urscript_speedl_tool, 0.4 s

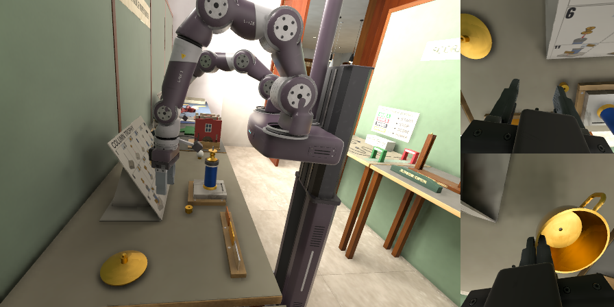R -289 370 1133, 0 100 0, -64 0 77, 5. L -159 334 607, 0 100 0, 9 0 100, 56. Base. Camera 484, 4 33 94, 99 -11 0

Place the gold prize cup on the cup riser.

speedl(in_tool([0.016, -0.155, -0.072, -0.01, 0.01, 0.73]), a=5) # right
rq_move(255) # right
speedl(in_tool([0.000, -0.001, 0.000, 0.00, 0.00, 0.00]), a=5) # left
rq_move(102) # left
set_base([0.000, 0.000, 0.000])
